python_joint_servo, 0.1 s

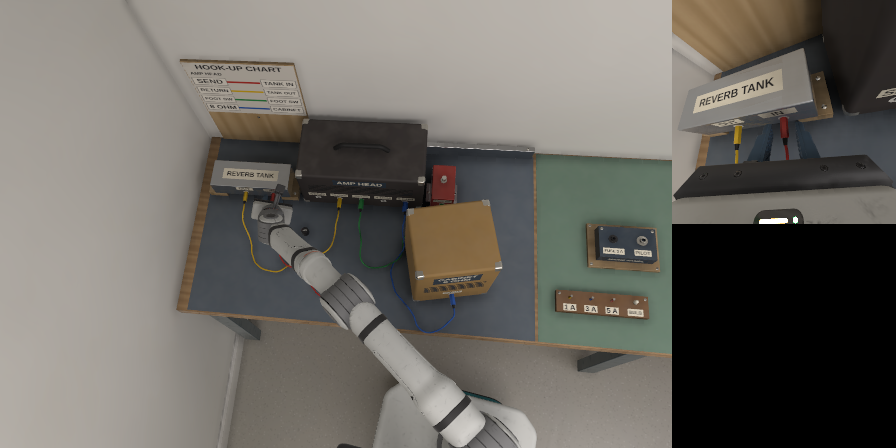R joints -57 82 44 124 -24 101, 594 679 59, 61 33 -72, 15 -94 -30, 32. Torso joints 597. Base. Camera 40 177 1609, 31 18 -93, 26 -96 -10
arm.servo_j([-0.991, 1.428, 0.766, 2.163, -0.415, 1.760])
arm.gripper.move(0.032)
torso.move(0.597)
base.move(0.000, 0.000, 0.000)

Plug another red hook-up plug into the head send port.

arm.servo_j([-0.999, 1.374, 0.858, 2.084, -0.400, 1.850])
